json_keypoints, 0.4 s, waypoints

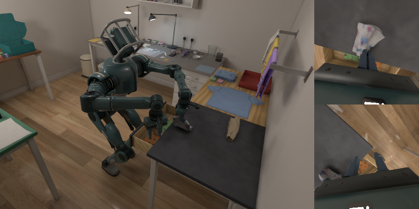R 499 -299 917, 1 1 -100, -58 -82 -1, 44. L 534 -7 851, 0 15 -99, 0 -99 -15, 3. Base. Camera 826 -914 1592, -39 73 -57, 86 51 6
{"right": {"points": [497.7, -300.0, 1037.5, 517.3, -273.1, 917.9, 480.5, -325.0, 917.1]}, "left": {"points": [534.4, -25.5, 969.1, 534.4, -18.7, 848.8, 534.5, 4.1, 852.3]}, "base": [0.0, 0.0, 0.000]}

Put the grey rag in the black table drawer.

{"right": {"points": [497.8, -299.8, 1037.2, 517.4, -273.0, 917.5, 480.6, -324.9, 916.8]}, "left": {"points": [515.5, 24.8, 1021.8, 515.3, 26.6, 901.3, 515.4, 47.6, 903.5]}, "base": [-0.1, 0.0, 0.000]}
